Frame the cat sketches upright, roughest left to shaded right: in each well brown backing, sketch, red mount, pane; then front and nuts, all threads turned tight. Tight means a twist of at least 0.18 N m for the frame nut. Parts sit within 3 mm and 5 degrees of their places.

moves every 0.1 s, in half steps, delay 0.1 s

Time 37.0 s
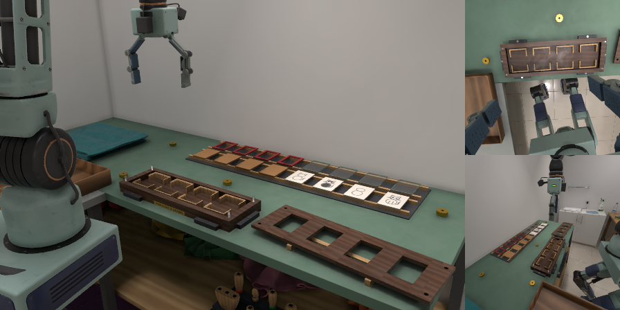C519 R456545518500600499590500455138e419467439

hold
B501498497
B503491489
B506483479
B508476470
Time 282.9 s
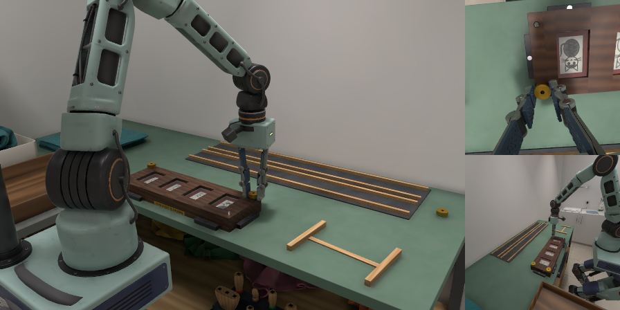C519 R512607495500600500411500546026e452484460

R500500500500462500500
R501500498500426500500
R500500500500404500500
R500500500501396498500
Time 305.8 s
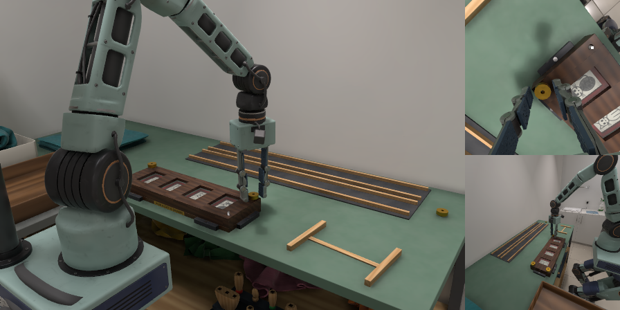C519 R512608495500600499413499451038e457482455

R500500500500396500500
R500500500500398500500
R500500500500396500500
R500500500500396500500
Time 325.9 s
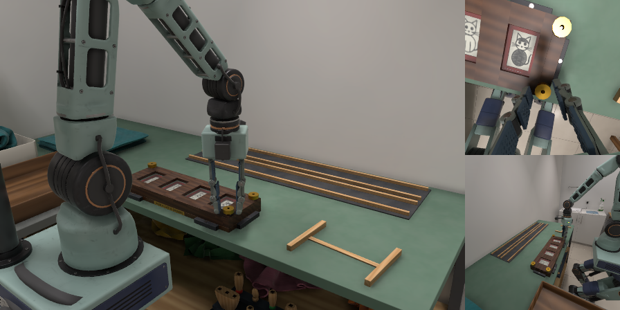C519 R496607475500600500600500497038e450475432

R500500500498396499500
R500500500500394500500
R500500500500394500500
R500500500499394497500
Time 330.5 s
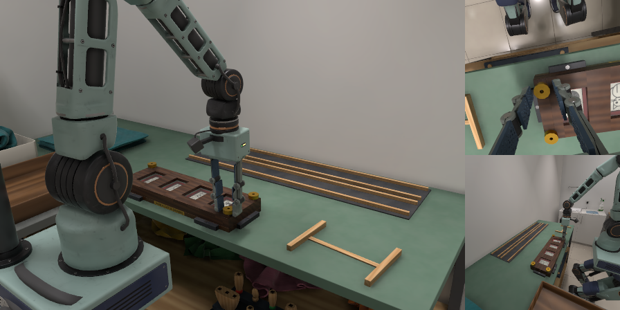C519 R496607475500600500414500550038e449475433

R500500500500396500500
R500500500500394500500
R500500500500394500500
R500500500498394499500
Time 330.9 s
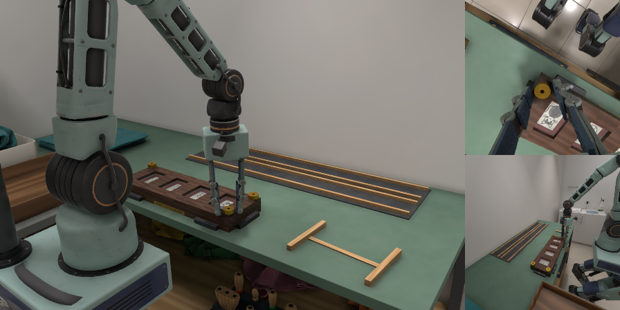C519 R496607475500600500403500477038e450475433

R500500500498394499500
R500500500500394500500
R500500500500394500500
R500500500501394498500
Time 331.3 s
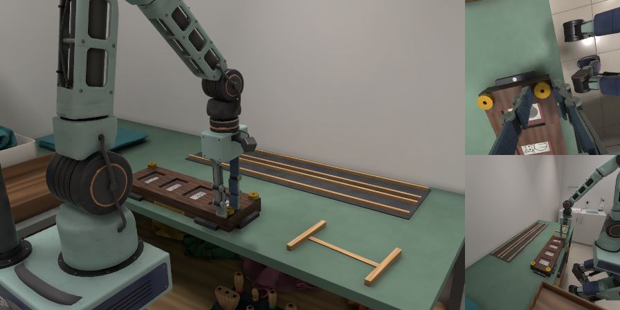C519 R496607475500600500441500419038e450475432

R500500500501394498500
R501500498498394499500
R500500500498394499500
R500500500500394500500
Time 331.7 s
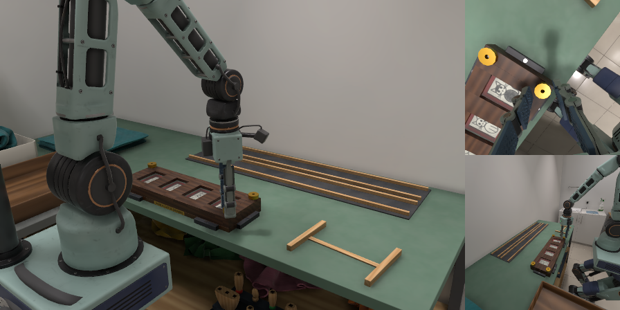C519 R496607475500600500527500404038e450475432

R500500500500394500500
R500500500498396499500
R500500500498396499500
R500500500500394500500
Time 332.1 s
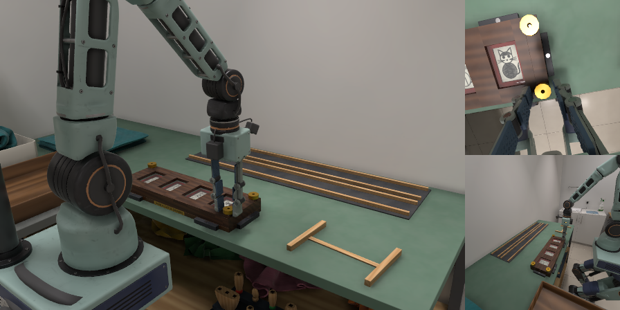C519 R496607475500600500588500453038e450475432

R500500500500394500500
R500500500499394497500
R500500500499394497500
R500500500500394500500
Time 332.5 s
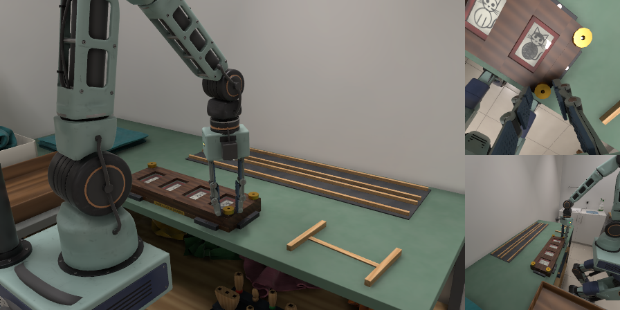C519 R496607475500600500595500531038e451475432

R500500500500394500500
R500500500500394500500
R500500500498394499500
R500502500498398499483
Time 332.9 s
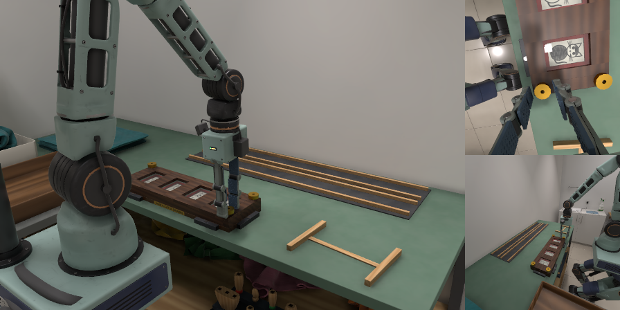C519 R496607475500600500544500590038e451475431

R500500500500418500500
R500500500500442500500
R500500500501470498500
R500500500501490498500
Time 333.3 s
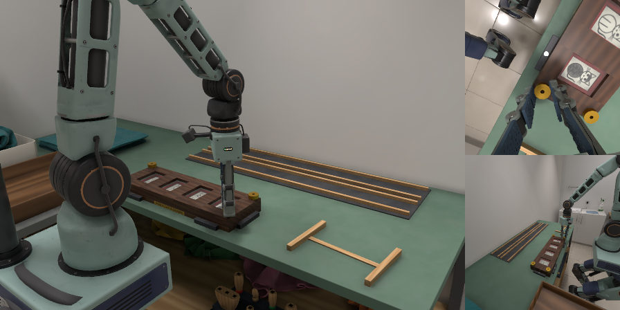C519 R496607475500600500483500599025e451475432

hold
R500500500500500500494
hold
hold
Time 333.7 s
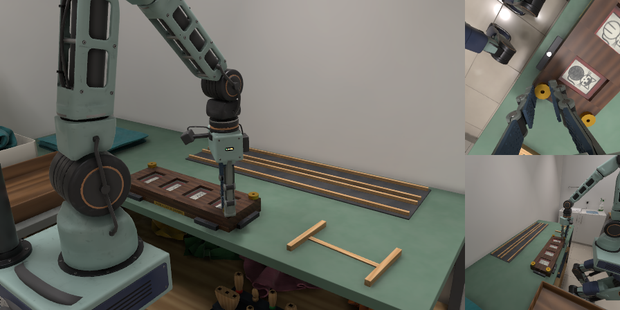C519 R496607475500600500479500598025e451475431

R500500500501546503500
R500500500501592503500
R500500500500610500500
R500500500500610500500
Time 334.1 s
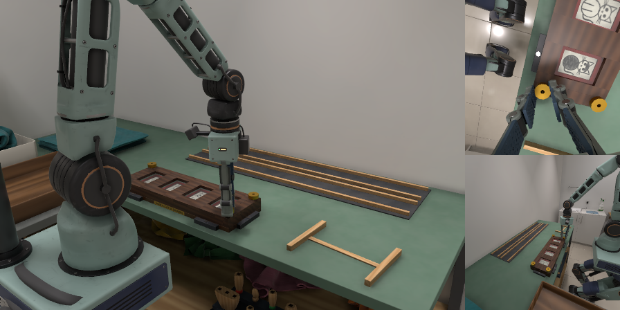C519 R496607475499600500513500599025e451475431

R500500500502610501500
R500500500502610501500
R500500500500610500500
R500500500499610502500
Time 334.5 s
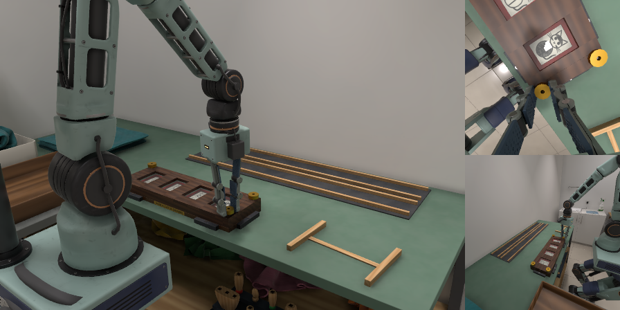C519 R496607475500600500582500557025e451475432

R500500500501610503500
R500500500502610501500
R500500500500610500500
R500500500502610501500
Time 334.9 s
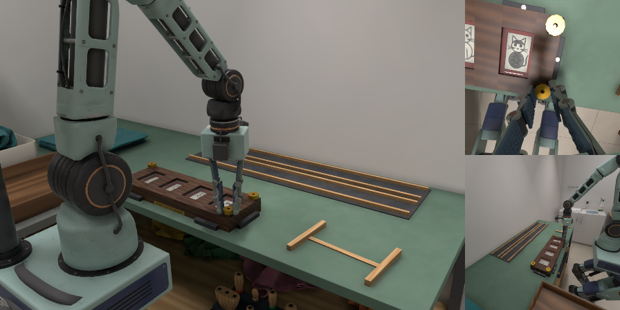C519 R496607475500600500595500468025e450475432

R500500500502610501500
R500500500502610501500
R500500500501610503500
R500500500501608503500
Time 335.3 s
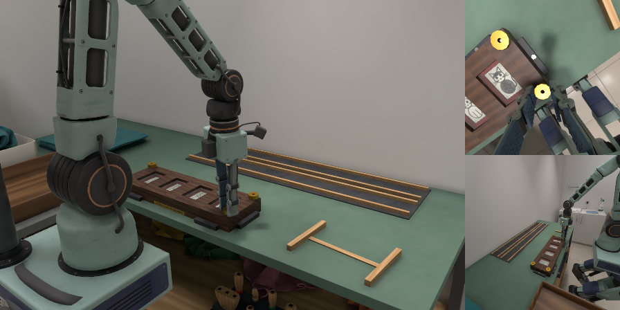C519 R496607475501600500540500408025e450475432

R500500500502610501500
R497500501500610500500
R499500502502610501500
R499500502502608501500
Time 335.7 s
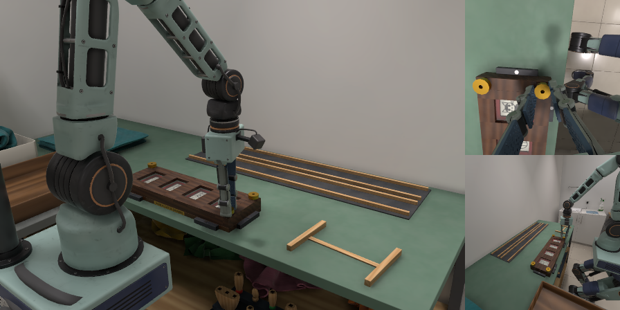C519 R496607475500600500459500409025e450475433

R499500502502610501500
R499500502502610501500
R499500502502610501500
R499500502502610501500
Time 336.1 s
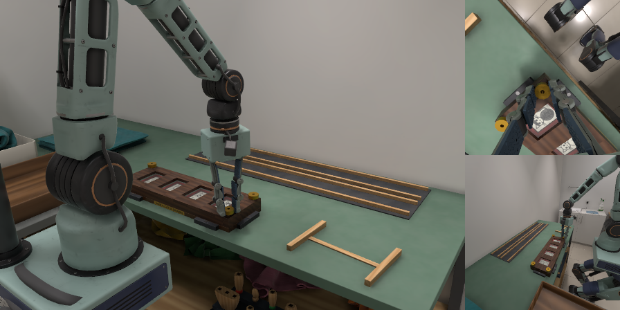C519 R496607475500600500405500469025e450475433

R499500502502610501500
R499500502502606501500
R499500502502588501500
R499500502500560500513
